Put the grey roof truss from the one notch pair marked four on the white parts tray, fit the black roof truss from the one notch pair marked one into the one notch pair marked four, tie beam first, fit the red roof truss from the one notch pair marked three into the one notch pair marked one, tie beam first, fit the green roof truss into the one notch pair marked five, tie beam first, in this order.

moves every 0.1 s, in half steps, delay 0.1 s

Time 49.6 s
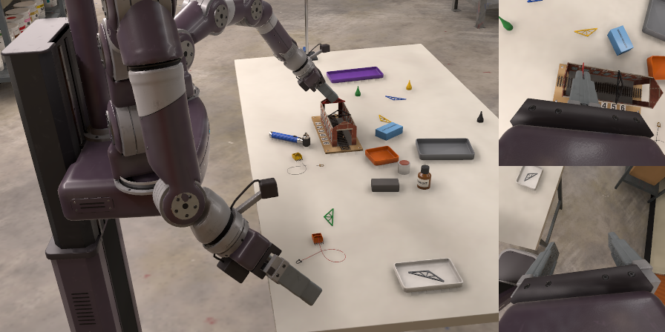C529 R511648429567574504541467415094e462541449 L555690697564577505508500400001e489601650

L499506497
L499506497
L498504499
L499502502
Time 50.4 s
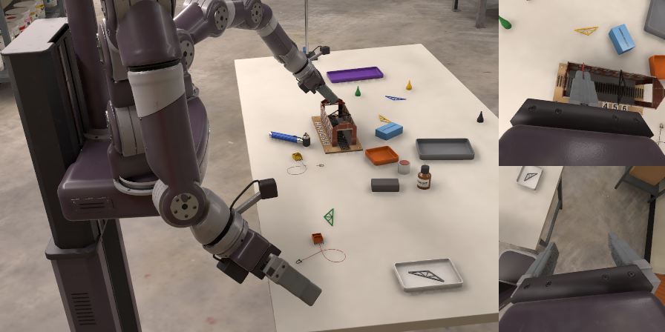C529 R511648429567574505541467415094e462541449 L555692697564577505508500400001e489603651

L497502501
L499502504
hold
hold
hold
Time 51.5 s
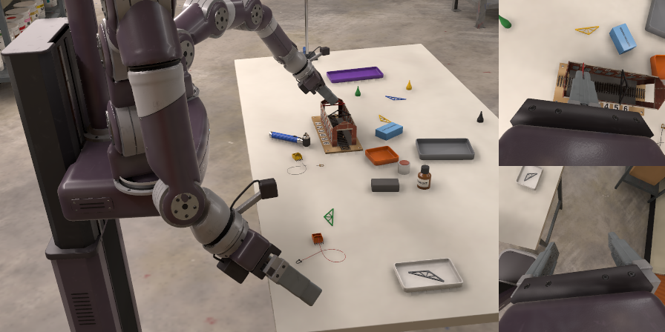C529 R511648429567574505541467415094e462541449 L555693698564577505508500400001e489604651

hold
L500498500
hold
hold
hold
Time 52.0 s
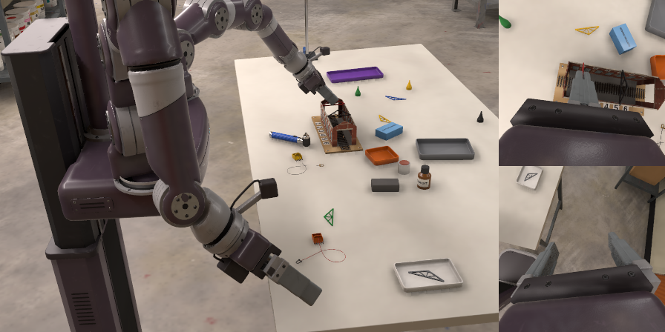C529 R511648429567574504541467415094e462541449 L555693698564577505508500400001e489604651

R504510533504486506496 L498500499500500500514
R512520567510470509500 L498496499
R516524581511464512500 L499482497
R515524578509464511500 L499464497
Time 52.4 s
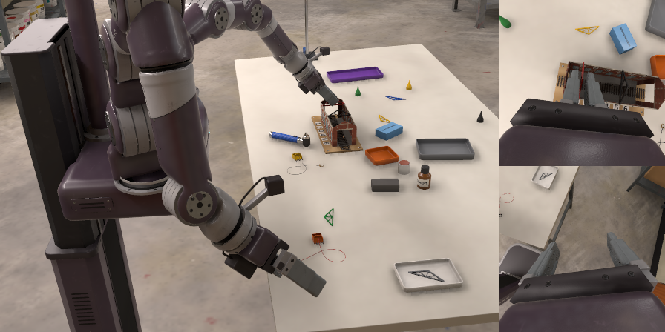C529 R513651438563576516554473420090e465542449 L555692698564577505508500400015e489604651

R514522576509462511500 L499450497
R512522573507462511500 L497442497
R511520571505462510500 L497436497
R510520568503462509500 L499438497
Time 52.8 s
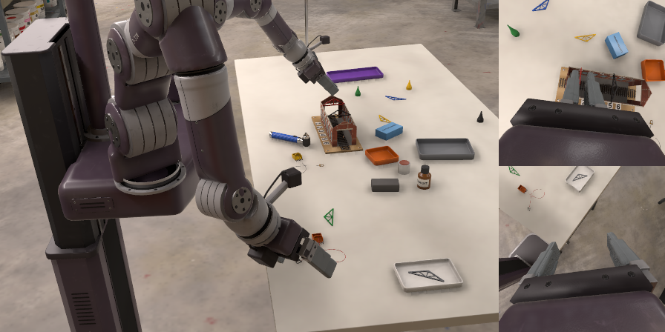C529 R517656456547580537577483439090e476545451 L555681698564577505508500400015e489592650

R510520566501460509500 L498458499
R511518564501460509500
R510518562499462508500
R508516559498462508500
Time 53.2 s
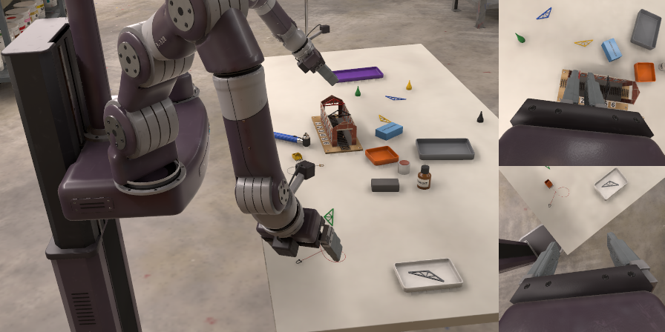C529 R519660468531583547591489460090e484547454 L555676698564577505508500400015e488588649

R509516557498462506500
R510516556496462505500
R510518556496462505500 L499496497
R510516556495460503500
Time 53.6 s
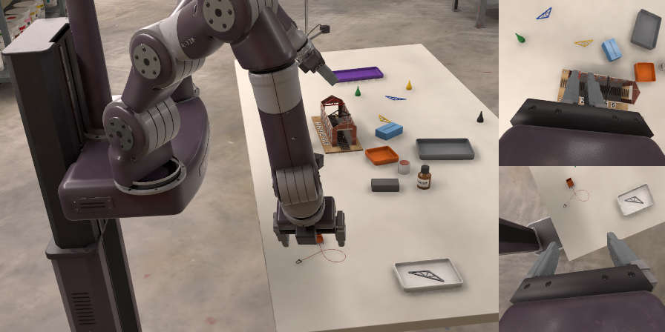C529 R522664480513585551599493487090e494550461 L555676698564577505508500400015e488588649

R510516556495460503500
R510516554493462502500
R510516556493462502500
R510516556492462499500
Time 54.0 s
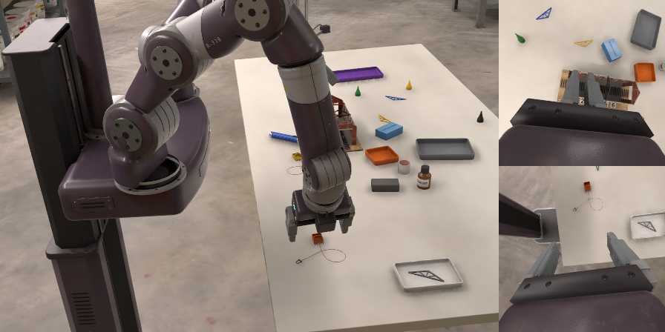C529 R524668493497588548599495515090e502553470 L555676698564577505508500400015e488588649

R510516556492462498500
R510518556492462498500
R511518556492462498500
R511518556491464495500
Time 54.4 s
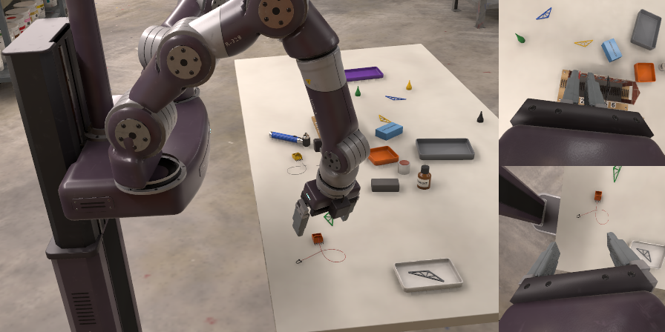C529 R527673507483591538589497546090e509557486 L555676698564577505508500400015e488588649

R511518558492464493500
R512518561492464493500
R512518562490464493500
R513518563490464491500
